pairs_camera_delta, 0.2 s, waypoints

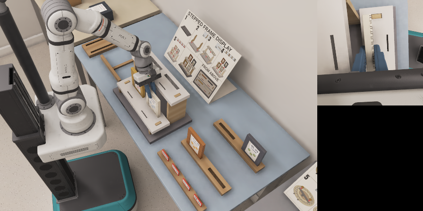R -30 -51 1385, 20 81 55, -85 42 -32, 14. Base. Camera 1252, 0 -60 -80

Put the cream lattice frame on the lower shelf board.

position x=+0 y=+0 z=+1 rotation rx=+0.2 ry=+0.2 rz=-0.2 grip=+12
